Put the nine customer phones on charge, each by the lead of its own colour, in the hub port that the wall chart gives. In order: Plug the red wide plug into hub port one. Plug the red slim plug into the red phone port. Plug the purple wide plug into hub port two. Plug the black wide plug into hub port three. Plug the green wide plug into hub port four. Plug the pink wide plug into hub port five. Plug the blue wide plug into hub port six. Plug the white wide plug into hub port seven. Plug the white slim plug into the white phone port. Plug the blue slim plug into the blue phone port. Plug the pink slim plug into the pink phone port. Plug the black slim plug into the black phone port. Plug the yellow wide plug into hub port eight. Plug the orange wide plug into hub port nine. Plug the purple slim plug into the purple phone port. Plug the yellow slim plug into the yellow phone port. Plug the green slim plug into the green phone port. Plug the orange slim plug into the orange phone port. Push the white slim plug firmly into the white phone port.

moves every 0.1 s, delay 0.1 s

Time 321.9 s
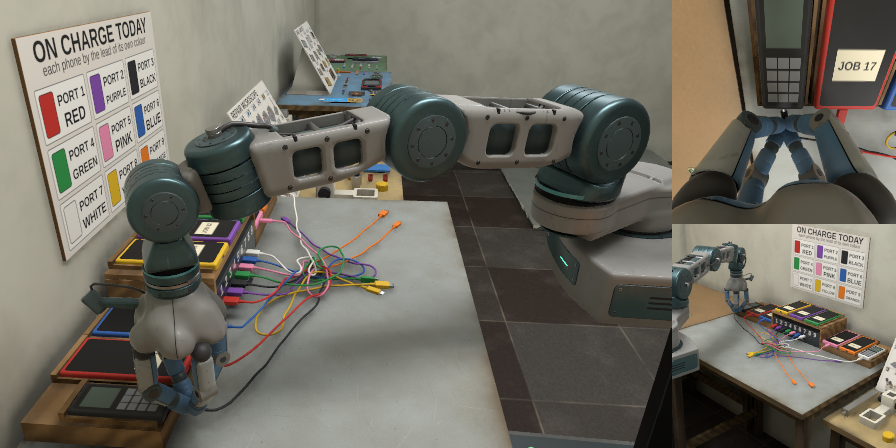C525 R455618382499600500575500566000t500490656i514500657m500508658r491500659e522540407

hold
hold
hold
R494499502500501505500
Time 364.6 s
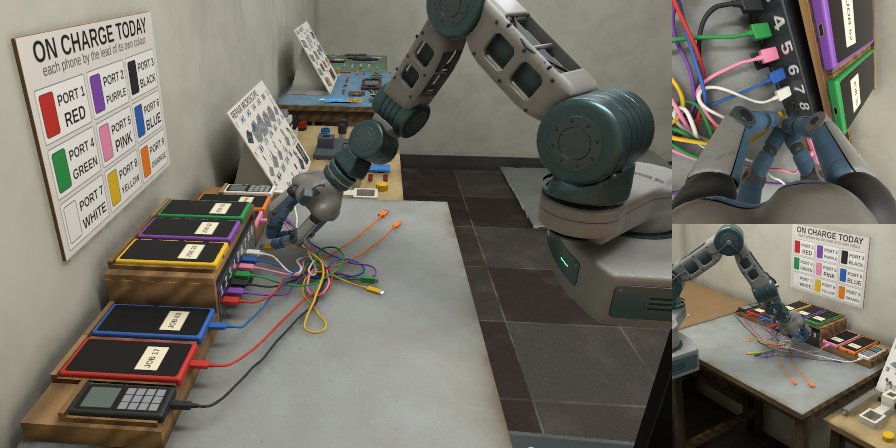C525 R470617493430571503476472593010t500480659i509500657m500510658r490500655e547512470

R498501504488499503500t500520489i476500484m500474483r520500487
R498501503489499503500t500518491i480500487m500478486r517500490
R498501502491500503500t500516492i482500489m500480488r515500491
R499501501t500515492i484500490m500482489r513500492
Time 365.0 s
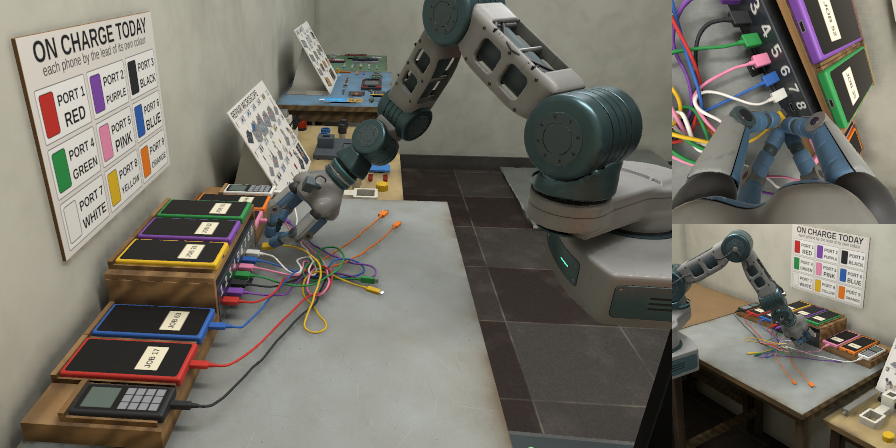C525 R469618494427567491476487596010t500480659i509500657m500510658r491500655e547516480

hold
hold
R497501501493501503500
R494502503488503505500
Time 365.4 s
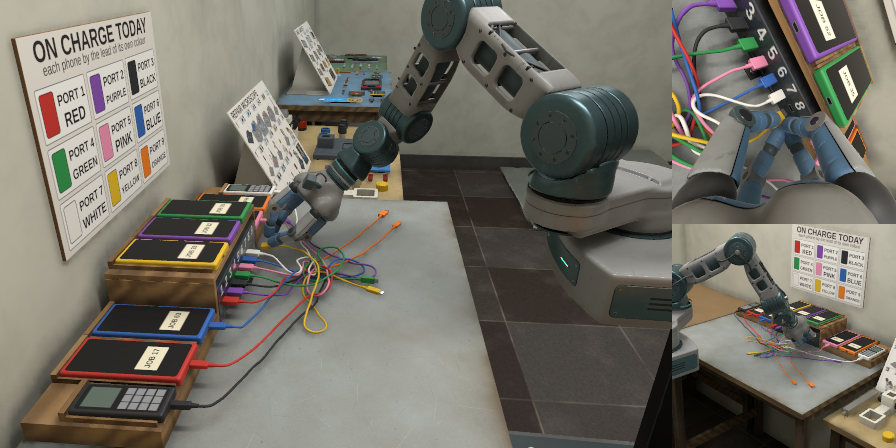C525 R469618495426566488477491597011t500480658i509500657m500510658r491500655e547517482

R493502504490503505500t500517492i482500489m500480488r515500492
R494501501494501503500t500515493i483500490m500481489r513500493
R496501500i484500490
R498501500
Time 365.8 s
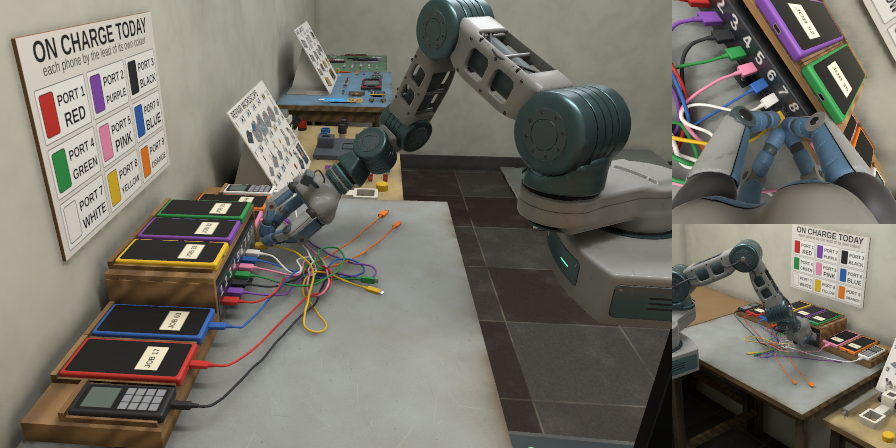C525 R466618495421559482480503598011t500480659i509500657m500510658r491500655e546522488

R499500501r513500492
R498499500
hold
R497500500t500518491i480500487m500478486r517500490
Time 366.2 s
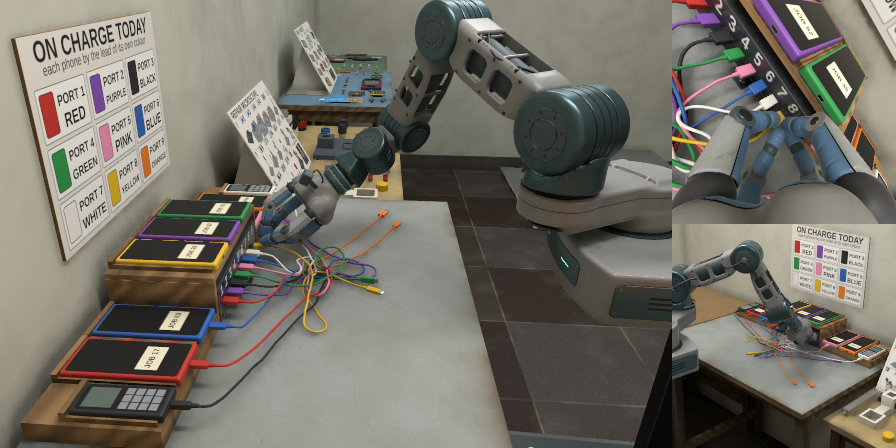C525 R465618495421559481480504598011t500480659i509500657m500510658r491500655e546523489

Rt500520489i476500484m500474483r520500487
R496500501t500523487i473500481m500471479r523500484
Rt500525485i470500478m500468476r526500481
Rt500527484i468500475m500465473r529500479
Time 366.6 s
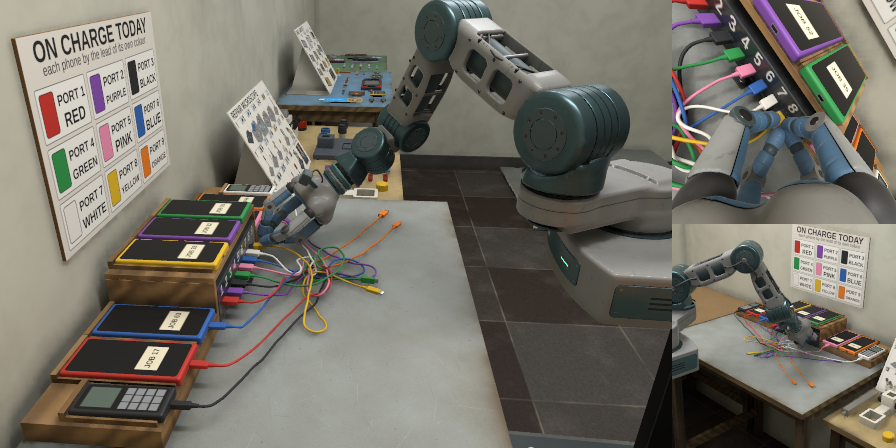C525 R465619495422559481479504598010t500480658i508500657m500510658r491500655e546523489

R497500499500501501500t500528482i467500473m500464471r530500477
Rt500528483r529500478
hold
hold
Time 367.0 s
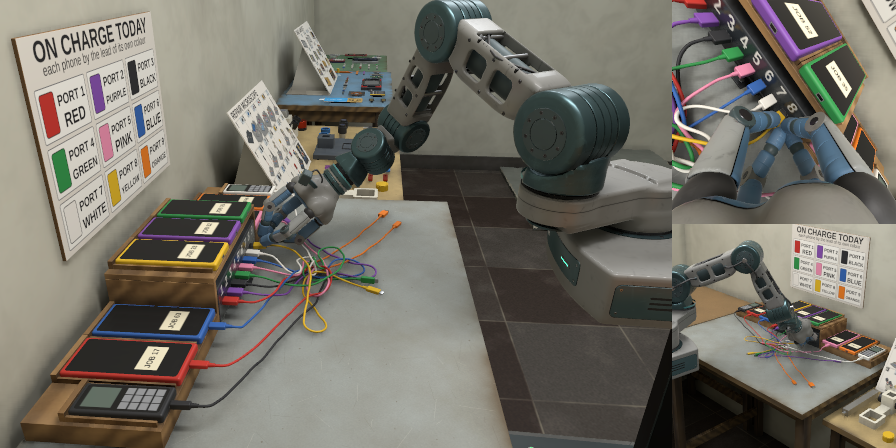C525 R465619496421559481480504598010t500480658i508500656m500510658r493500654e546523489

R496499500
R495499500
R494500500
R493500499
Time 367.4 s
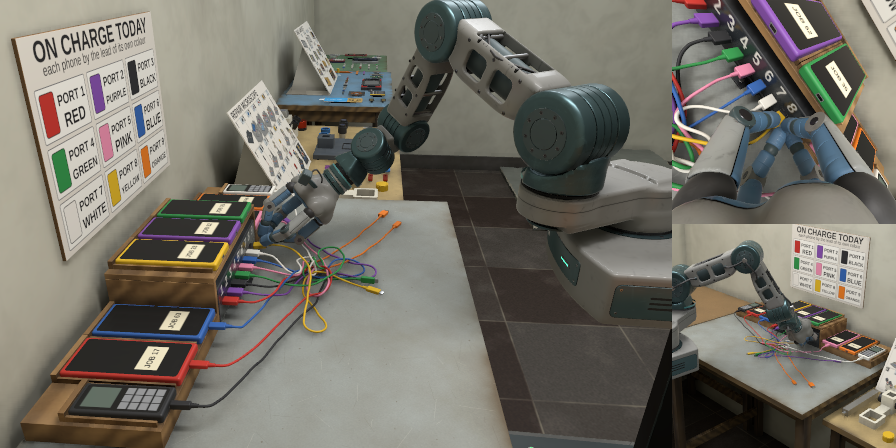C525 R465618496421559481480504598010t500480658i508500656m500510658r493500653e546523489

R494500499
hold
hold
R493500499
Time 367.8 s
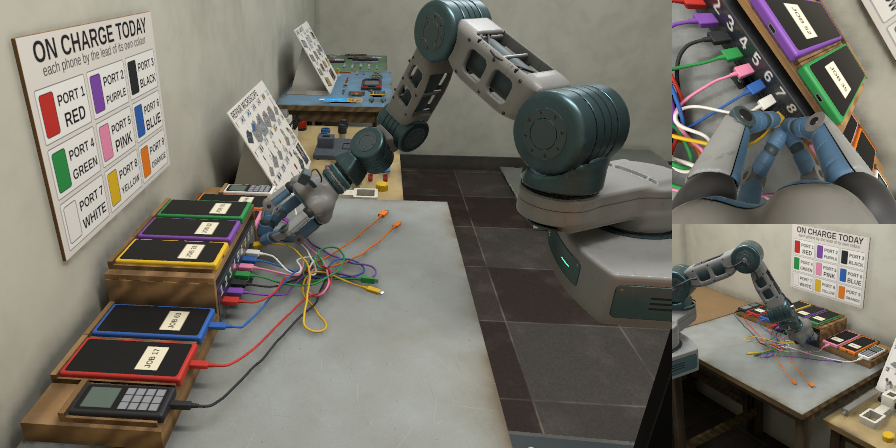C525 R465618496422559481479504598010t500480658i508500656m500510658r494500653e546523489

R492500499
hold
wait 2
R491501499
hold
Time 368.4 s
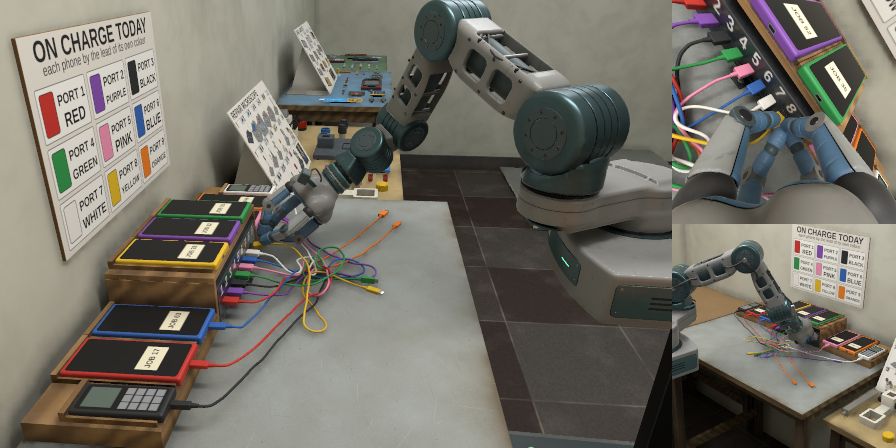C525 R465618496422559481479504598010t500480658i508500656m500510658r494500653e545523489

hold
Rt500520487r526500480
hold
Rt500499503i498500501m500496500r495500505
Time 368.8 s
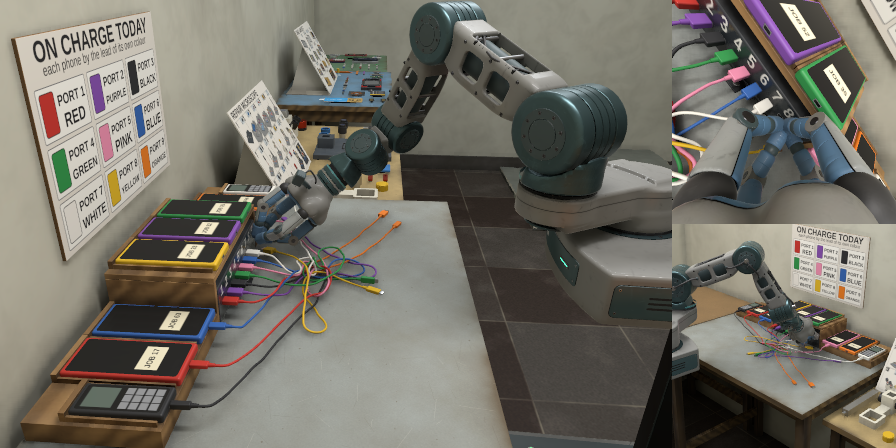C525 R462619495421559481480504598003t500488655i508500656m500510658r494500652e544524488

hold
Rt500501502r497500504
Rt500506499r500500502
Rt500507499i496500499m500493497r503500501
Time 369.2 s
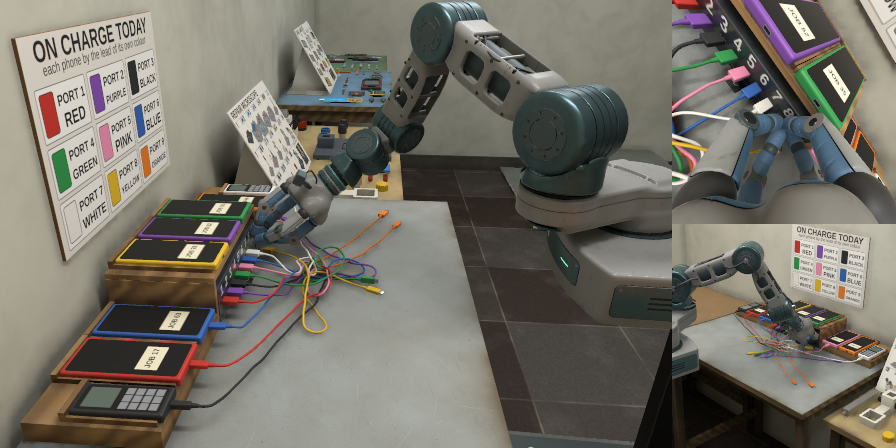C525 R463619495421559482480504598008t500486658i509500659m500512660r490500657e544524488

Rt500507499r504500501
Ri495500498m500492496r503500499
Rt500507496i491500495m500488494r506500496
Rt500507496r506500496
